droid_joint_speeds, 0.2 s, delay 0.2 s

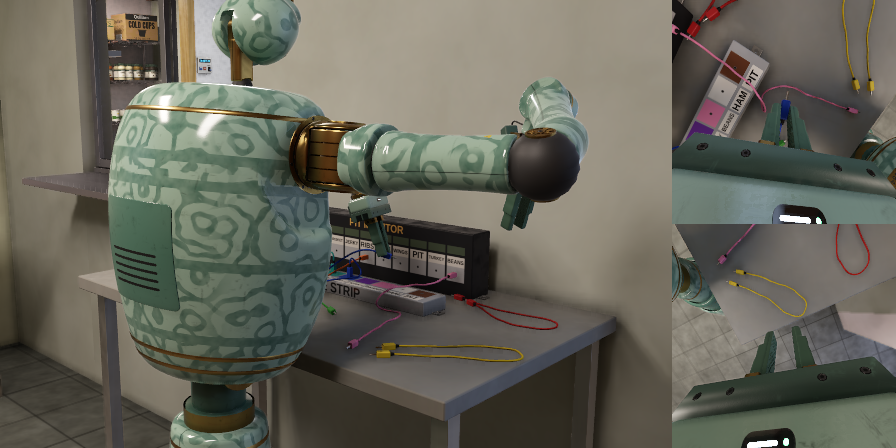R joints 91 87 -69 120 145 -111 -7, 371 -365 1084, 6 29 -96, 98 -22 -1, 23. L joints 94 24 -94 106 106 -78 33, 445 -8 970, 7 -33 -94, -95 -31 4, 11. Torso joints 329. Base. Camera -782 -1026 1311, 72 68 -18, 69 -73 0

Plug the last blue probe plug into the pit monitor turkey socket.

[0.00, 0.00, 0.00, 0.00, 0.00, 0.00, 0.01, 0.79, 0.12, -0.12, -0.08, -0.37, -0.07, -0.05, 0.50, 1.00, -0.001, 0.000, 0.000, 0.00]
